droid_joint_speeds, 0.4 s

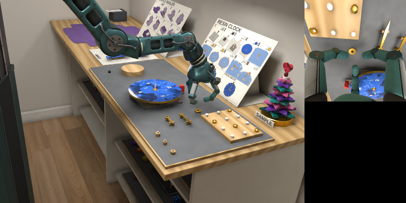R joints -19 29 63 -18 -56 -150, 583 146 902, 0 1 -100, -100 9 0, 38, tips 0 -27 137, 24 14 136, -24 14 137. Torso joints 807. Base. Camera 320 -984 1467, 7 89 -45, 100 -6 4

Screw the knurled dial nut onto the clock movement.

[0.00, 0.01, -0.05, 0.07, 0.07, -0.12, 0.74, 0.000, 0.000, 0.000, 0.000, 0.000, 0.000, 0.000, 0.000, 0.000, 0.000, 0.000, 0.000, 0.000]
